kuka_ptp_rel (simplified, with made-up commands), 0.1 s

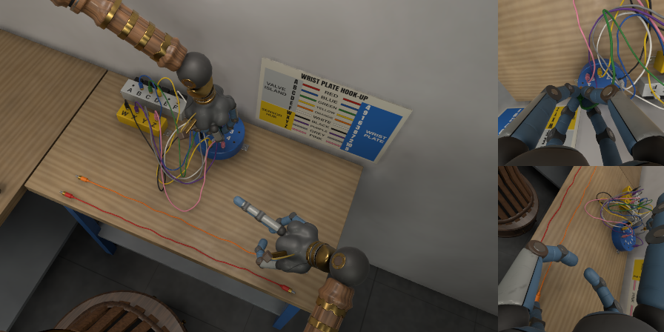R joints 87 34 -84 110 80 -94 18, 551 -251 165, 4 71 -70, 100 -1 5, 22, tips 0 -21 163, 145 0 159, 0 21 163, -146 0 158. L joints 21 103 -126 96 95 -44 29, 718 34 187, 14 -12 -98, -72 66 -19, 8, tips 0 13 179, 14 -1 180, -1 -15 179, -13 0 179. Torso joints 511. Base. Camera 214 -379 1243, 39 23 -89, 59 -81 5

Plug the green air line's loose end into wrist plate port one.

R: PTP_REL {A1 -0.09, A2 1.51, A3 -0.85, A4 0.93, A5 -2.16, A6 -0.76, A7 0.24}
R: GRIP(22.3)
R: SET_index({index_x -1.0, index_y 0.0, index_z 1.2})
L: PTP_REL {A1 0.30, A2 -0.97, A3 0.62, A4 -1.54, A5 -1.67, A6 -1.22, A7 0.73}
L: GRIP(0.0)
L: SET_thumb({thumb_x 0.0, thumb_y -1.3, thumb_z -0.3})
L: SET_middle({middle_x 0.9, middle_y 1.3, middle_z -0.4})
